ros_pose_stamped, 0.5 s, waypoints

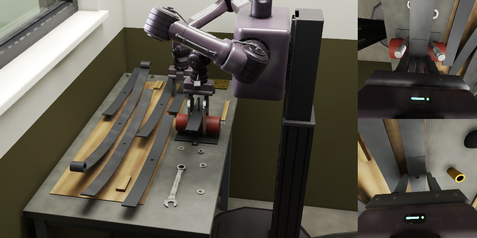R 396 -334 24, 0 0 -100, -100 1 0, 50. L 266 -4 114, 0 0 -100, 100 -1 0, 45. Base. Camera 17 1663 988, 17 -86 -48, -98 -19 -1
right_pose: {position: {x: 0.3961, y: -0.3342, z: 0.0239}, orientation: {x: -0.705, y: 0.710, z: -0.001, w: 0.000}}
right_gripper: {position: 0.0498}
left_pose: {position: {x: 0.2664, y: -0.0038, z: 0.1139}, orientation: {x: 0.709, y: 0.705, z: 0.001, w: 0.003}}
left_gripper: {position: 0.0448}
base: {forward: 0.0000, left: 0.0000, turn_left: 0.000}

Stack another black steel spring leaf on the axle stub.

right_pose: {position: {x: 0.3969, y: -0.3351, z: 0.0236}, orientation: {x: -0.705, y: 0.710, z: 0.001, w: 0.001}}
right_gripper: {position: 0.0348}
left_pose: {position: {x: 0.2661, y: -0.0038, z: 0.1126}, orientation: {x: 0.710, y: 0.705, z: -0.001, w: 0.001}}
left_gripper: {position: 0.0572}
